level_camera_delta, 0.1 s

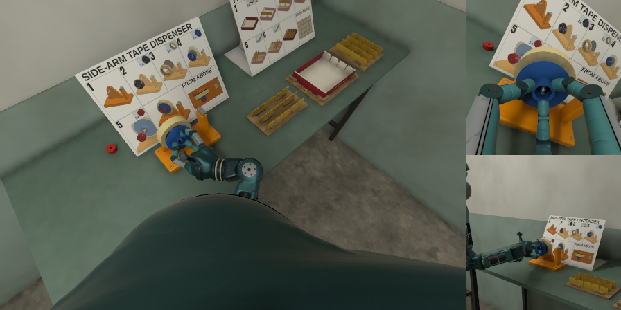R -154 593 372, -64 20 74, 76 0 65, 28, tips 0 -23 151, 19 11 152, -20 11 152. Base. Camera 706, 0 88 48, 100 0 0

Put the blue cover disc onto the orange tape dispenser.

R498502502505500504485t500521490i471485482m528484482 B500500500
